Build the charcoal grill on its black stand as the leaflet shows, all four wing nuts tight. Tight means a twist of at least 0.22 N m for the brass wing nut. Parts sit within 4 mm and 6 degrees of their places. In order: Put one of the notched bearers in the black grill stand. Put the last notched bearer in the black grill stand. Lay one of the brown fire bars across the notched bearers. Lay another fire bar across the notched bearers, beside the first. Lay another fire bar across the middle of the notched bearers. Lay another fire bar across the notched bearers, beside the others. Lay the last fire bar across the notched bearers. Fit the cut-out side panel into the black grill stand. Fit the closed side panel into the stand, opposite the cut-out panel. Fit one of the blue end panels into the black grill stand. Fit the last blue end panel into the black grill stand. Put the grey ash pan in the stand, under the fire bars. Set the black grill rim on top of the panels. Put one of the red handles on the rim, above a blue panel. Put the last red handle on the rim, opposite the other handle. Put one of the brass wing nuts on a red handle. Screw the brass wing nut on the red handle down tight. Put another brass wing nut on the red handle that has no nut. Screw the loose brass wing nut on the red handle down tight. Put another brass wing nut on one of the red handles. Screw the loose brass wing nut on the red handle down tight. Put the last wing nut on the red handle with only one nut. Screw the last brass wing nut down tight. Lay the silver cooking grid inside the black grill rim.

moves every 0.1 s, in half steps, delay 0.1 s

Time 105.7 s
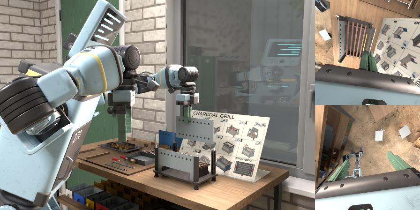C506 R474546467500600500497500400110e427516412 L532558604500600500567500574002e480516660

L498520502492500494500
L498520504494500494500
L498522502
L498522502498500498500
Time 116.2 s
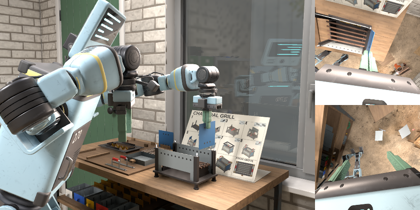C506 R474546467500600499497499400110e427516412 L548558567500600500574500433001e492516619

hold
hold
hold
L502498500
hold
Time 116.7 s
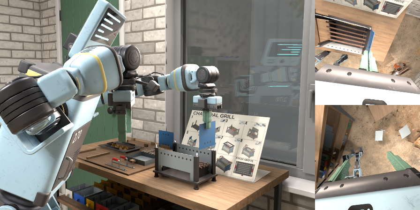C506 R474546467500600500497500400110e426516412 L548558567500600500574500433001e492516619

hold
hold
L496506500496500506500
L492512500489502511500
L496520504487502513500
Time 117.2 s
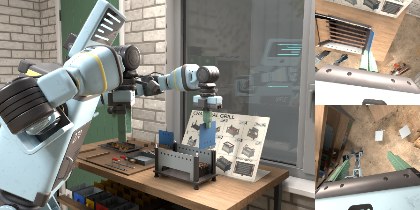C506 R474546467500600500497500400110e426516412 L548558567499600499574500433001e492516619

L502524504489500511500
L504526502494500506500
L502522500498500502500
L502512504
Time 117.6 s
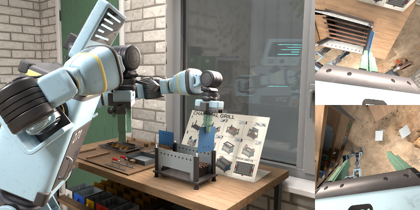C506 R474546467500600500497500400110e426516412 L548563568491599491574501432001e493521620

L504506504
L500512500504500496500
L496518496508500492500e500496506
L496514496506500492500
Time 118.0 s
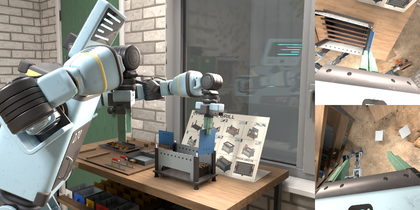C506 R474546467500600499497500400110e426516412 L549566568492599492574501433001e493522620

L498502498502500496500
L500498500
hold
L500504500
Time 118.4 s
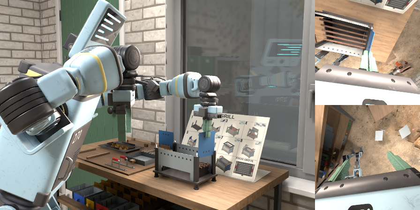C506 R474546467500600500497500400110e427516412 L548568568495600495574500433001e493521621

L496520496504500496500
L492540492508500492500
L494560494506500494500
L498570496
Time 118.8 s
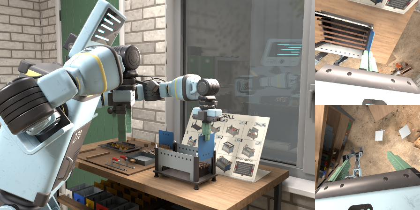C506 R474546467500600499497500400110e427516412 L547572567498600498574500433001e493523622

L500572498500500500500
L498566498
L500550498e500520498
L500534498
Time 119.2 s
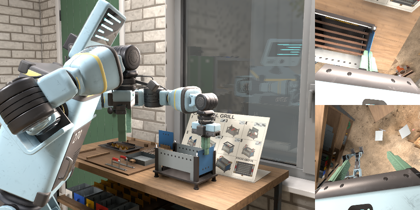C506 R474546467500600499497499400110e427516412 L547587567499600500574500433001e494531623

L500514498
L500508498
hold
hold
L500506498500500502527
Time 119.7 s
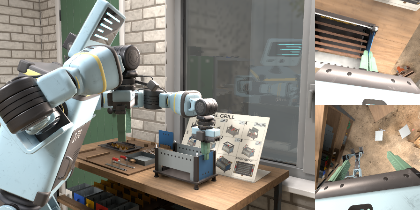C506 R474546467500600499497499400110e426516412 L547591567499600500574500433001e494532622

hold
L500504498500500500500
hold
L500484502
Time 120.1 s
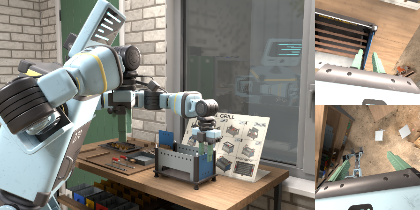C506 R474546467500600500497500400110e426516412 L547592566499600500574501433028e494533622

L500460502
L496440510500498500500
L485432525500492500500
L472446549500484500500
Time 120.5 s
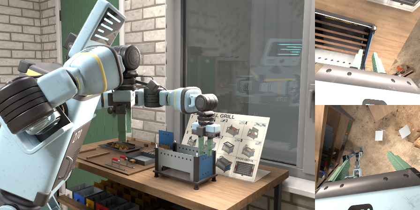C506 R474546467500600500497500400110e426516412 L546584567499600500574500433028e493529623

L458474574500476500500e483480593
L452496590500472502500e475492607
L447502594500470502500e465496610
L447502594500470502500
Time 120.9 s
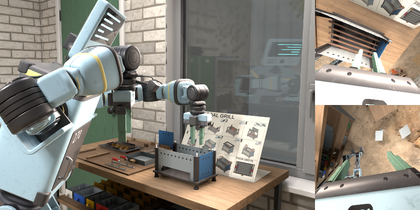C506 R474546467500600500497500400110e426516412 L539577581500600500584500446028e490525641

L447502594500470502500
L449502594500470500500
L451502596500470500500
L455502598500470502500e438498581
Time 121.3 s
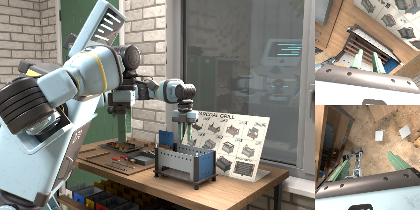C506 R474546467500600500497500400110e426516412 L528577601500600500594500466028e480525663

L459504598500470502500
L461504598500470502500
L463506598500470502500
L469504601500470500500
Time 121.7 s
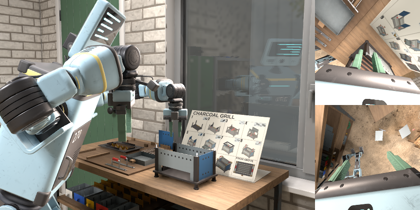C506 R474546467500600500497500400110e426516412 L518578623500600499599500488028e466526680

L473504603500470500500
L477504603500470500500
L479506601500470500500
L483508601500470500500
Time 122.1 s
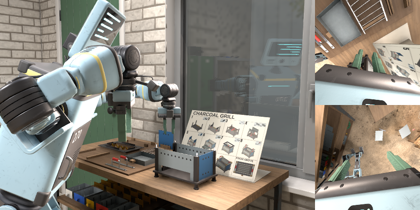C506 R474546467500600500497500400110e426516412 L512578645500600499599500511028e450529691

L487508603500470502500
L489508606502470502500
L493506606502470500500
L495506606500470500500
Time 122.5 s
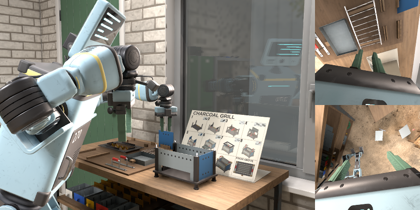C506 R474546467500600500497500400110e426516412 L509580668500600499594501533028e437531696

L499506606500470500500
L501508606502470500500
L503508604502470500500
L503508604502470498500
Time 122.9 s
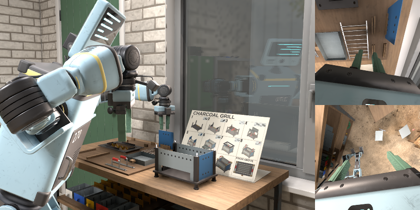C506 R474546467500600500497500400110e426516412 L509581691500600499585501553028e432532698

L505506604502472498500e506494500
L503504592502476500500
L503502568502480500500
L502502540502488500500
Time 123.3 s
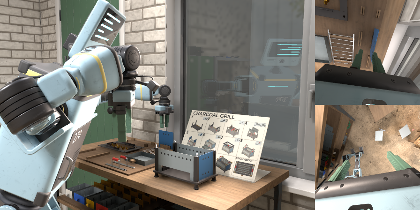C506 R474546467500600500497500400110e427516412 L509583713500600499572500570028e433531698

L501500516
hold
hold
hold
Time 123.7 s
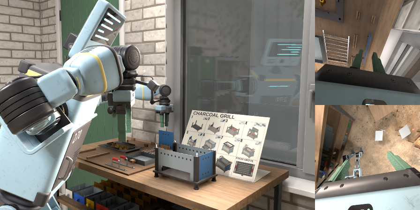C506 R474546467500600500497500400110e426516412 L509583718500600500568500574028e434531697

L512516493
L523530487
L519542489
L508546496
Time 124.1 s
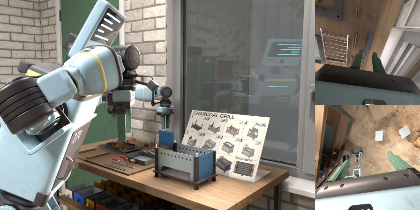C506 R474546467500600499497500400110e426516412 L511586717500600500568500573028e437532697

L500542500
L498534500
L500518500
hold
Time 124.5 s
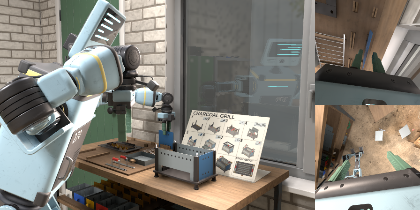C506 R474546467500600499497499400110e427516412 L512595716500600500568500574028e438534696

hold
L500500498
hold
L500500500500500500472
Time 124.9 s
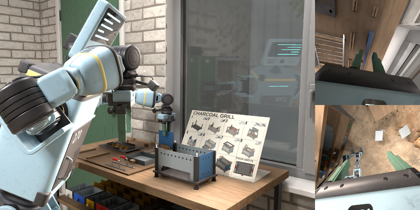C506 R474546467500600500497500400110e427516412 L512596716500600500568500573028e438534696

hold
hold
hold
L502496502
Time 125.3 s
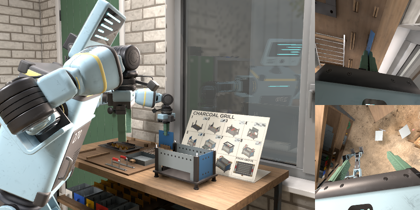C506 R474546467500600500497500400110e427516412 L512596716499600500568501573002e438534696

L502472502500500498500
L502446498500502498500
L501430478500510498500
L498430454502518500500
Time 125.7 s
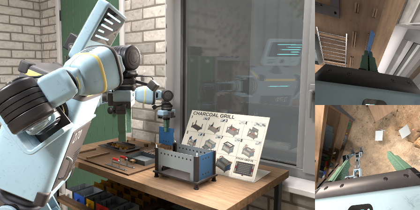C506 R474546467500600499497499400110e427516412 L512589715500600499569501572001e437533697

L497446432502526500500
L496464414500534500500
L495474408500538500500e492490504
L495476406500538500500
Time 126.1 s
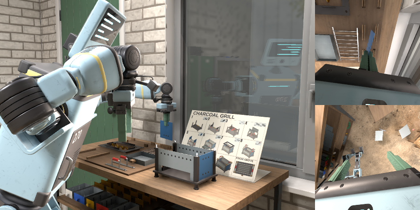C506 R474546467500600499497499400110e427516412 L512578699500600500583500556001e435531697

L495476406498538500500
L495476406498538502500
L495474406500538502500
L495474406500536500500
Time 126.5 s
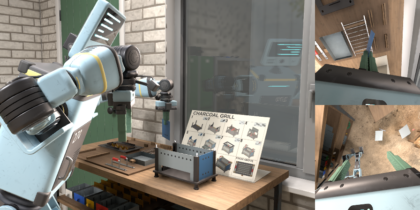C506 R474546467500600499497499400110e426516412 L510573679500600500595500530001e435529697

L495476406498536500500
L495476406498538500500e535484486
L495476406500538502500e537480484
L497474408500536500500e539482482
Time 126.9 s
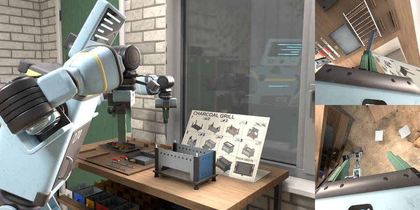C506 R474546467500600499497499400110e426516412 L509567658500600500600500502001e441527695

L495474408500536500500e545484476
L495474408500538500500e547480472
L497474408498538500500
L497478406498538502500
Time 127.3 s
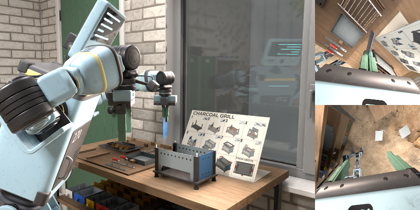C506 R474546467500600499497499400110e426516412 L508562638501600501597500474001e451523690

L495482406500536502500
L495482406500536500500
L495488408500536500500e552480453
L496496412500536500500e548482452
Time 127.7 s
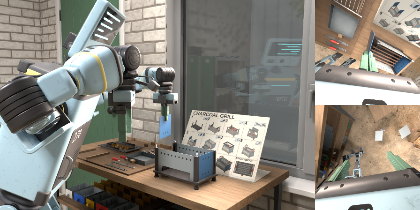C506 R474546467500600499497499400110e426516412 L507558618500600500586500449001e463520681

L497504430500530500500
L498508450500520500500
L497510476500510500500
L498502492
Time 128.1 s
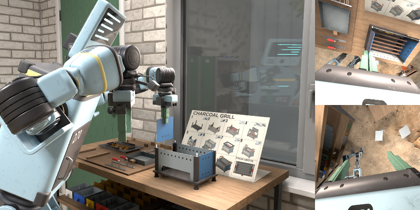C506 R474546467500600500497500400110e427516412 L506559604500600501574501433001e472518672

L500498500
hold
L502500502498500500500
L508506506492500506500
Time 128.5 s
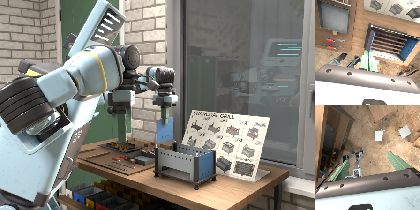C506 R474546467500600500497500400110e426516412 L506559604500600500574500433001e472518671

L511512513488500509500
L511516515487500511500
L508516508488500509500
L504518502492500506500
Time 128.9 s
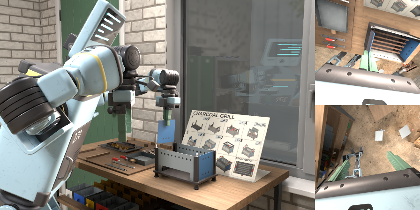C506 R474546467500600499497500400110e426516412 L509562606493599492574500433001e471521674

L500518500
L502512502
L506508504
L502512502504500496500
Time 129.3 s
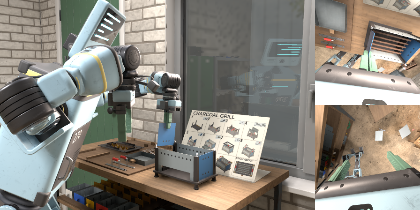C506 R474546467500600500497500400110e426516412 L509565606492599490574499433001e470523675

L496516496508500490500
L496512496
hold
L502502500
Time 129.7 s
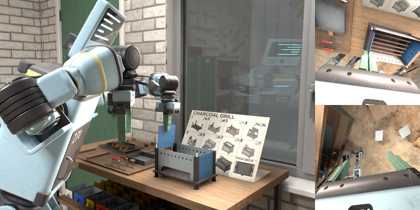C506 R474546467500600500497500400110e426516412 L508567606496600493574499433001e470524675

hold
L500504500502500498500
L496520496506500494500
L494542492508500492500e506502492
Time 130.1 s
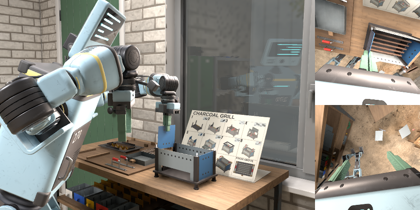C506 R474546467500600500497500400110e426516412 L508568606496600494574499433001e471524675

L496560494506500494500
L498568498
L500572498
L500564498
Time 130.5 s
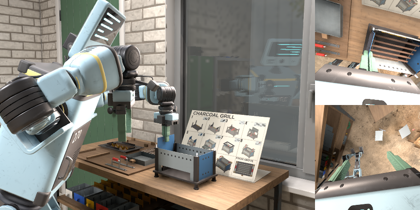C506 R474546467500600499497499400110e426516412 L508582605500600498574499433001e471527674

L500550498
L500532498
L500516498
L500508500500500500500
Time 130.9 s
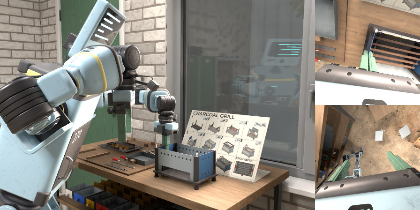C506 R474546467500600499497499400110e426516412 L508591605500600499574499433001e472532674

hold
hold
L500508500498500502529
hold
